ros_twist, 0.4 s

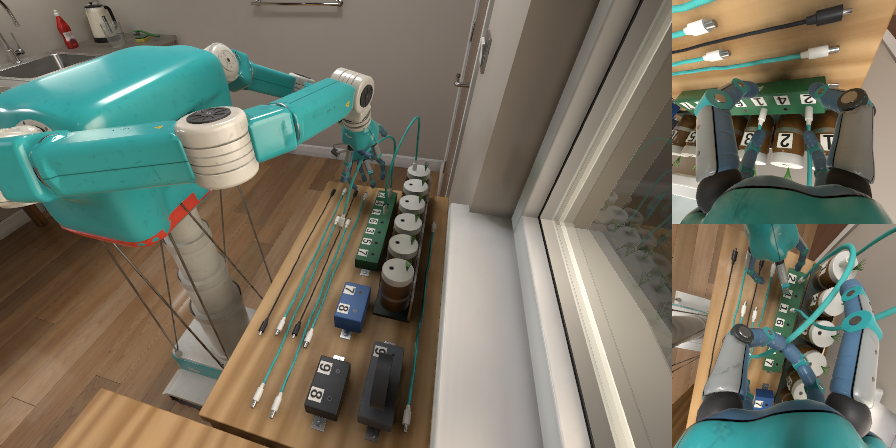R 473 176 259, 5 46 -89, 90 -41 -17, 0, tips 0 -7 112, 75 0 122, 0 7 113, -83 0 119. L 457 306 95, 34 -21 -92, -47 81 -36, 72, tips 0 43 123, 44 0 123, 0 -42 124, -44 0 123. Base. Camera 628 -539 672, -24 72 -66, 96 29 -4

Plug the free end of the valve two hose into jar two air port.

right_twist: {linear: {x: 0.000, y: 0.000, z: 0.000}, angular: {x: 0.00, y: 0.00, z: 0.00}}
right_gripper: {position: 0.000}
right_thumb: {thumb_x: 0.000, thumb_y: 0.000, thumb_z: 0.000}
right_index: {index_x: 0.000, index_y: 0.000, index_z: 0.000}
right_middle: {middle_x: 0.000, middle_y: 0.000, middle_z: 0.000}
right_ring: {ring_x: 0.000, ring_y: 0.000, ring_z: 0.000}
left_twist: {linear: {x: -0.117, y: -0.180, z: 0.041}, angular: {x: -0.37, y: -0.24, z: -0.44}}
left_gripper: {position: 0.072}
left_thumb: {thumb_x: 0.000, thumb_y: 0.000, thumb_z: 0.000}
left_index: {index_x: 0.000, index_y: 0.000, index_z: 0.000}
left_middle: {middle_x: 0.000, middle_y: 0.000, middle_z: 0.000}
left_ring: {ring_x: 0.000, ring_y: 0.000, ring_z: 0.000}
cmd_vel: {linear: {x: 0.000, y: 0.000}, angular: {z: 0.000}}
